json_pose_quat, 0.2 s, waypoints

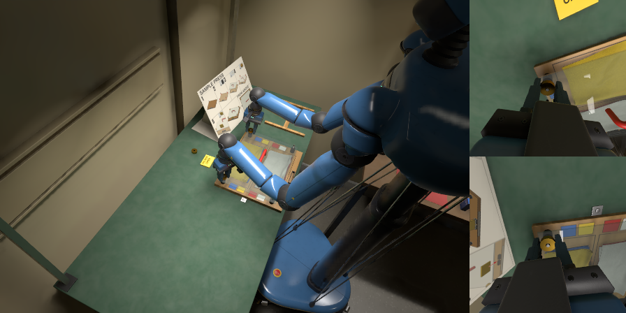R 587 -134 47, 0 1 -100, -95 -33 0, 29. L 493 196 47, 0 0 -100, -24 -97 0, 29. Base. Camera 44 812 1069, 36 -55 -75, -77 -63 9
{"right": {"position": [0.587, -0.134, 0.047], "rotation": [0.001, -0.814, 0.580, 0.004], "gripper": 0.029}, "left": {"position": [0.493, 0.196, 0.047], "rotation": [0.002, -0.993, 0.121, -0.001], "gripper": 0.029}, "base": [0.000, 0.000, 0.000]}

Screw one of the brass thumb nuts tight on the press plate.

{"right": {"position": [0.588, -0.134, 0.048], "rotation": [0.002, -0.706, 0.708, 0.003], "gripper": 0.023}, "left": {"position": [0.492, 0.196, 0.048], "rotation": [0.002, -0.993, 0.122, -0.001], "gripper": 0.000}}
